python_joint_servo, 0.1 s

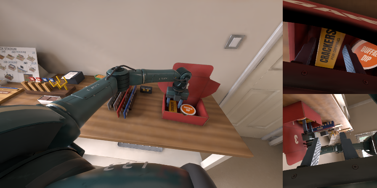R joints 79 75 -77 84 -33 89 -87, 428 -321 204, -10 86 -51, -99 -11 0, 40. L joints 83 11 -90 62 -95 86 -114, 556 44 45, 0 0 -100, 25 -97 0, 57. Torso joints 398. Base. Head 27 40. Camera 105 38 476, 68 35 -64, 45 -89 0
right.servo_j([1.386, 1.307, -1.350, 1.461, -0.584, 1.561, -1.521])
right.gripper.move(0.040)
left.servo_j([1.452, 0.188, -1.569, 1.090, -1.661, 1.500, -1.987])
left.gripper.move(0.057)
torso.move(0.398)
base.move(0.000, 0.000, 0.000)
head.move(0.468, 0.699)

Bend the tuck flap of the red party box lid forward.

right.servo_j([1.386, 1.308, -1.350, 1.462, -0.584, 1.561, -1.521])
left.servo_j([1.484, 0.194, -1.555, 1.105, -1.643, 1.532, -1.980])
